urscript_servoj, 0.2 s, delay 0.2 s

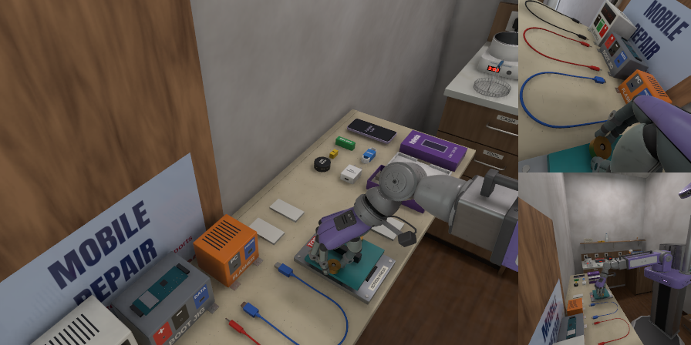R joints 20 84 48 31 -62 -59, 636 -106 943, 0 0 -100, 87 50 0, 21, tips 13 30 121, 24 65 123, 7 66 122, -8 29 69, -16 30 59. Torso joints 695. Base. Camera 539 393 1618, 35 -68 -65, -91 -42 -5
servoj([0.3415, 1.4727, 0.048, 0.5498, -1.0835, -1.0300])
rq_move(199)
set_thumb([0.013, 0.030, 0.121])
set_index([0.024, 0.065, 0.123])
set_middle([0.007, 0.066, 0.122])
set_ring([-0.008, 0.029, 0.069])
set_little([-0.016, 0.030, 0.059])
set_torso([0.695])
set_base([0.000, 0.000, 0.0000])

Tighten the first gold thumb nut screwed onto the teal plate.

servoj([0.2513, 1.4650, 0.010, 0.2039, -0.8385, -0.3375])
rq_move(242)
set_thumb([0.021, 0.060, 0.107])
set_index([0.021, 0.049, 0.118])
set_middle([0.006, 0.048, 0.114])
set_ring([-0.008, 0.029, 0.065])
set_little([-0.016, 0.031, 0.057])
set_base([0.000, 0.000, 0.0001])
